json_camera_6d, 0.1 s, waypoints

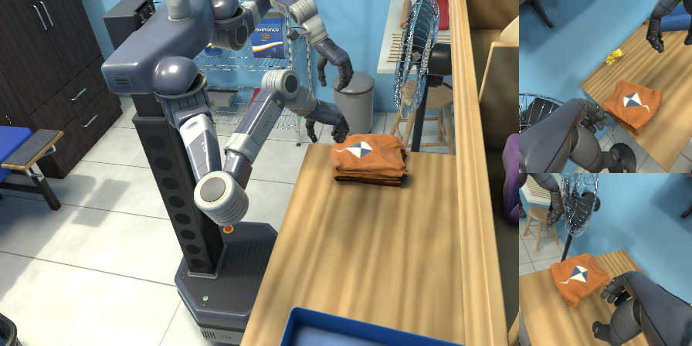R 175 -99 1160, 10 68 72, 97 -24 10, 40, tips 15 19 124, 21 75 125, 4 74 125, -12 75 122, -28 77 110. L 227 -277 1354, 6 80 59, -80 -31 51, 40, tips 15 -19 124, 21 -75 125, 4 -74 125, -13 -75 122, -28 -77 109. Base. Camera 922, -12 -75 -65
{"right": {"position": [0.175, -0.099, 1.160], "rotation": [-0.242, -0.690, 0.682, 0.965, -0.242, 0.098], "gripper": 0.040, "thumb": [0.015, 0.019, 0.124], "index": [0.021, 0.075, 0.125], "middle": [0.004, 0.074, 0.125], "ring": [-0.012, 0.075, 0.122], "little": [-0.028, 0.077, 0.110]}, "left": {"position": [0.227, -0.277, 1.354], "rotation": [-0.598, 0.504, -0.624, -0.799, -0.313, 0.513], "gripper": 0.040, "thumb": [0.015, -0.019, 0.124], "index": [0.021, -0.075, 0.125], "middle": [0.004, -0.074, 0.125], "ring": [-0.013, -0.075, 0.122], "little": [-0.028, -0.077, 0.109]}, "base": [0.000, 0.000, 0.000]}

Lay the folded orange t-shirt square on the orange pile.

{"right": {"position": [0.174, -0.099, 1.158], "rotation": [-0.239, -0.688, 0.685, 0.965, -0.244, 0.091], "gripper": 0.040, "thumb": [0.015, 0.019, 0.124], "index": [0.021, 0.076, 0.126], "middle": [0.004, 0.076, 0.125], "ring": [-0.012, 0.075, 0.122], "little": [-0.028, 0.076, 0.109]}, "left": {"position": [0.227, -0.279, 1.355], "rotation": [-0.602, 0.500, -0.623, -0.797, -0.327, 0.508], "gripper": 0.041, "thumb": [0.015, -0.018, 0.124], "index": [0.021, -0.076, 0.125], "middle": [0.004, -0.075, 0.125], "ring": [-0.013, -0.075, 0.121], "little": [-0.028, -0.076, 0.109]}, "base": [0.000, 0.000, 0.000]}
